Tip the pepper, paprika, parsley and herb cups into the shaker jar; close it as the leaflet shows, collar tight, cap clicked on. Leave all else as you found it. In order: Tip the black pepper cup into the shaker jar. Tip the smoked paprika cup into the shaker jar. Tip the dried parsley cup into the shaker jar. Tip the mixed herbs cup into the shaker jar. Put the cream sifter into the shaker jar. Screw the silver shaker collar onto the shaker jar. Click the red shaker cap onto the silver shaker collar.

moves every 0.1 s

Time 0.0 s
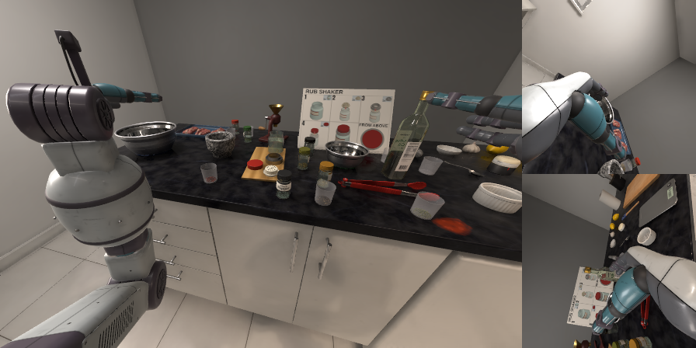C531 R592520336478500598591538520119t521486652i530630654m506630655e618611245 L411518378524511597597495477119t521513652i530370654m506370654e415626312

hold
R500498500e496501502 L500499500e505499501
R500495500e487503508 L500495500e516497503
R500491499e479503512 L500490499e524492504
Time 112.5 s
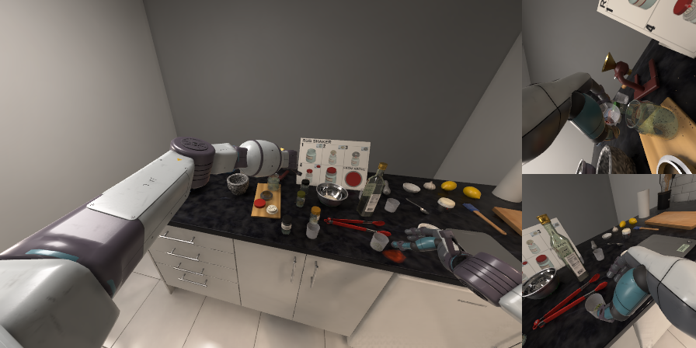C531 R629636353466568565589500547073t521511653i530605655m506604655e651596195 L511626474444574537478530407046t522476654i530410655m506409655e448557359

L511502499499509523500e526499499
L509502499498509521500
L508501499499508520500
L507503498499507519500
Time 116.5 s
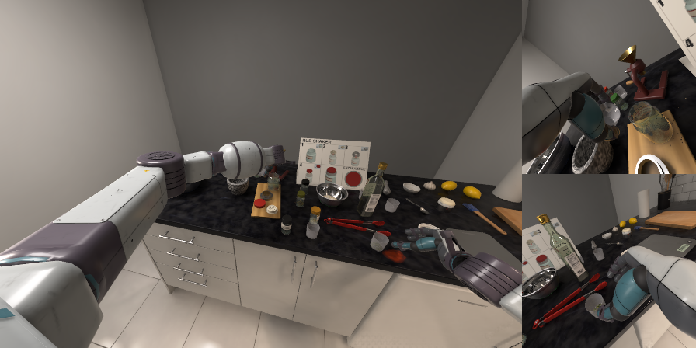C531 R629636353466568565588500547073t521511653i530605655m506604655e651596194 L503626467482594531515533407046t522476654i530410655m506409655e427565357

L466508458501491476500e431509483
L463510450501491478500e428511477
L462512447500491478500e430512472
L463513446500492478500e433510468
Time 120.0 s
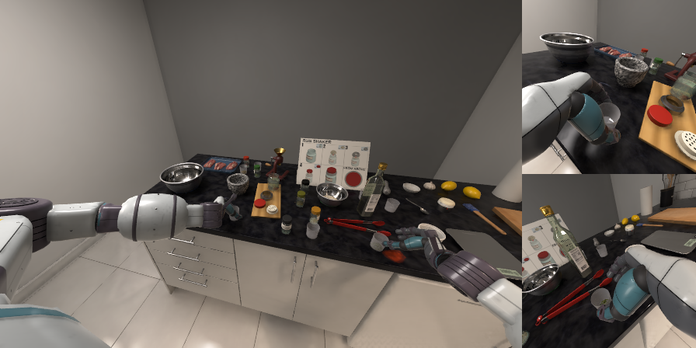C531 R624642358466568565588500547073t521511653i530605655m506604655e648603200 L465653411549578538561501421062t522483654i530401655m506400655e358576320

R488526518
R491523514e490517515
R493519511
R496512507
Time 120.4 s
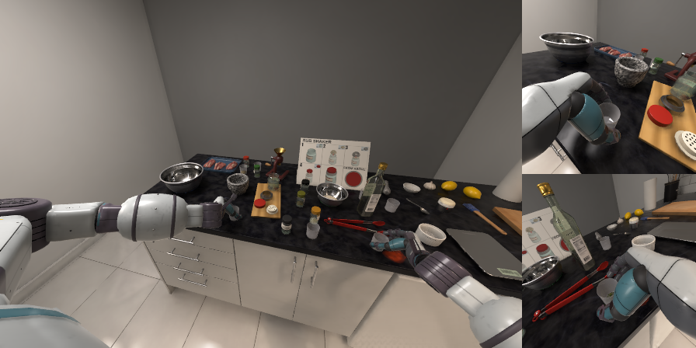C531 R619651365466568565588500547073t521511653i530605655m506604655e644611206 L465653411549578538561501421062t522483654i530401655m506400655e358576319

R497507504
R499503502
hold
hold
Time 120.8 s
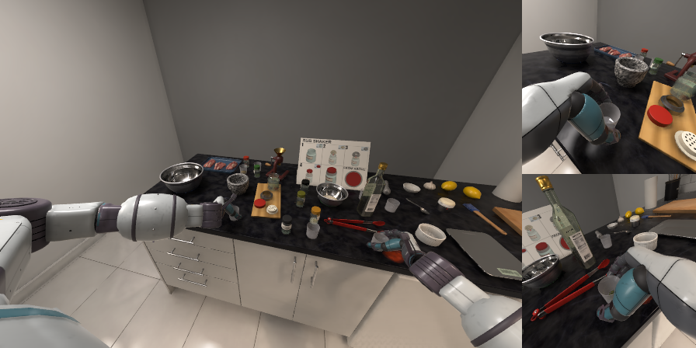C531 R619653366466568565588500547073t521511653i530605655m506604655e642613208 L465652411549578538561501421062t522483654i530401655m506400655e358576319

hold
Rt500505500i500497500m500496500
Rt500509500i500493500m500493500
Rt500512500i500490500m500490500
Rt500504500i500495500m500495500
Rt500503500i500495500m500495500
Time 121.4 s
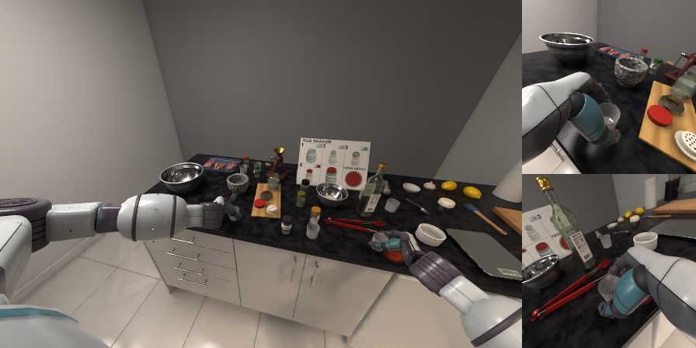C531 R619653366466568565588500547056t521520653i530597655m506596655e642613208 L465652411549578538561501421062t522483654i530401655m506400655e358576319

Rt500502500i500496500m500497500
Rm500497500
hold
Rt501506499i500496499m500497499
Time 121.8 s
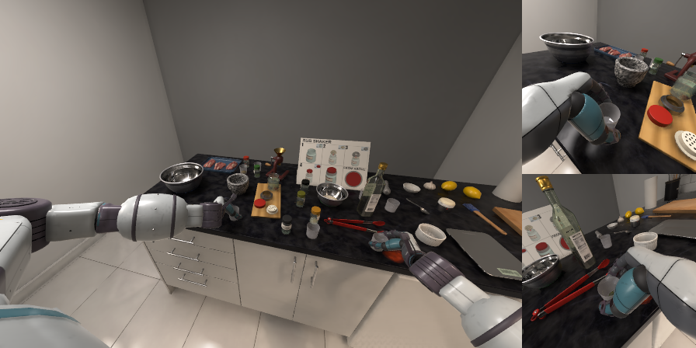C531 R619653366466568565588500547049t521523653i530592655m506593655e642613208 L465652411549578538561501421062t522483654i530401655m506400655e358576319

Rt501500500i500499500m500499500
Rt500501500
Rt500499500i500502500
Ri500501500
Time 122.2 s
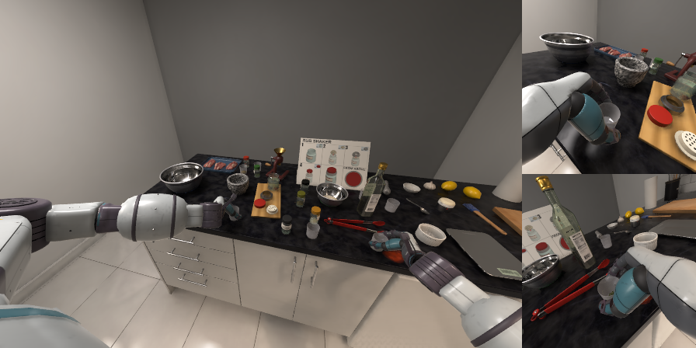C531 R619653366466568565588500547048t522524653i530592655m506592655e642613208 L465652411549578538561501421062t522483654i530401655m506400655e358576319

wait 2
Rt500501500i500499500
Rt500505500i500497500m500498500
Rt500508499i500495499m500497499
Rt500509499i500494499m500496499
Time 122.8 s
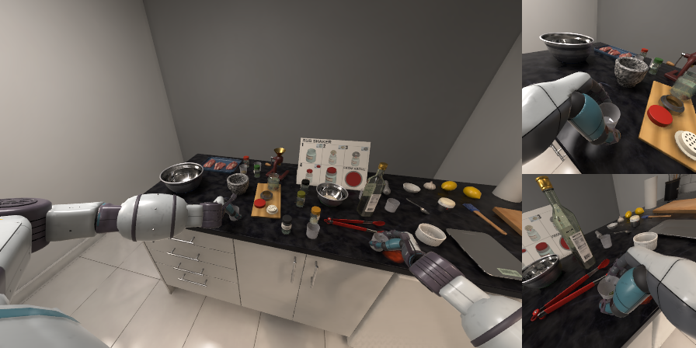C531 R619653366466568565588500547044t522526653i530590654m506591655e642613208 L465652411549578538561501421062t522483654i530401655m506400655e358576319

Ri500496499
Rm500496499
Rt500506499
Rt500505500m500497500
Rt500504500i500498500m500498500
R500497500t500503500i500499500 L499499500
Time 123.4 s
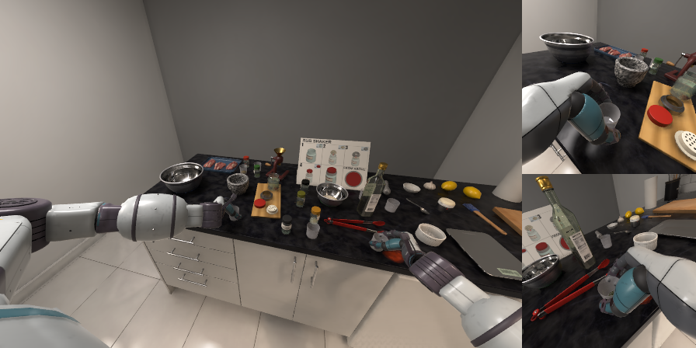C531 R619653366466568565588500547044t522526653i530589654m506591655e642613208 L465652411549578538561501421062t522483654i530401655m506400655e358576319

R500494500t500502499 L498496499
R500485501i500499500 L496490497
R499474501t500501499i500501500m500499499 L494484494
R495464506500499498500t500501500e507486510 L490477492
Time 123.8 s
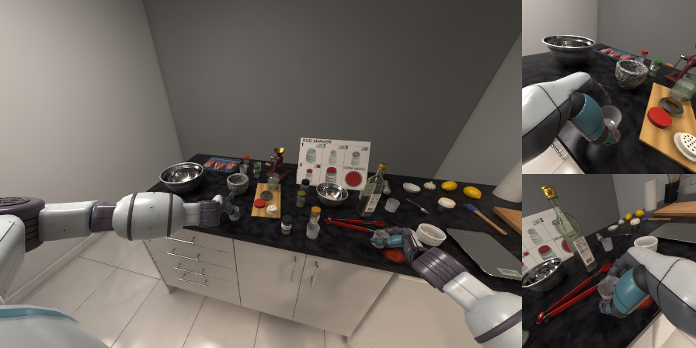C531 R619647366466568565589500547045t521525653i530590654m506591655e644611208 L463648410549578539561501421062t522483654i530401655m506400655e355574317

R488459513499498495500t500504500i500499500m500498500e505487520 L487470490
R480456523499497492500t500507500i500496500m500497500e500491532 L487465490
R472459532499496490500t501509499i500494499m500496499e494495543 L489462492
R467462538499495489500t500507499i500496499e490497551 L493467495
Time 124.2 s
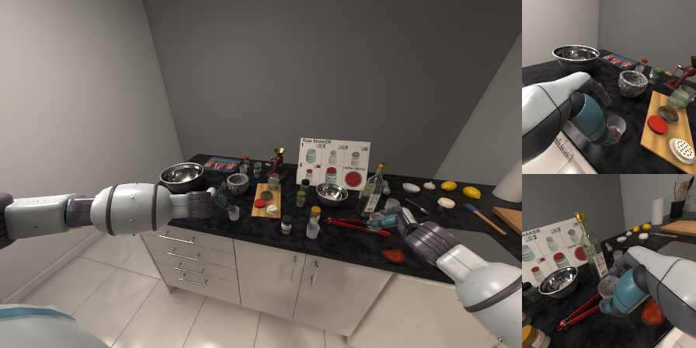C531 R611629376471572563586491550044t522526653i530590655m506591655e644607221 L458634406549578539561501421062t522483654i530401655m506400655e349566312

R465465541499495488500t500506499m500496499e487497554 L497476498
R464472542499495488500t500504499i500498500m500497500e483497555 L499487500
R462478545500495489500t500503499i500499500m500498500e478497555
R461486546500495489500t500503500e473498554
